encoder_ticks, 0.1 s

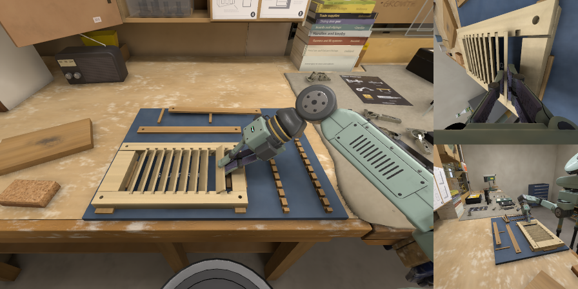R joints 92 90 -71 124 139 -80 -145, 550 -23 62, -1 71 -71, 0 -71 -71, 5. Torso joints 598. Base. Head 0 44. Camera 238 0 432, 72 0 -69, 0 -100 0
3093,3076,1245,3462,3625,1143,404,5,598,0,0,2048,2049,2548

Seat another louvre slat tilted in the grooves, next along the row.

3087,3070,1233,3478,3608,1162,414,0,598,0,0,2048,2049,2548
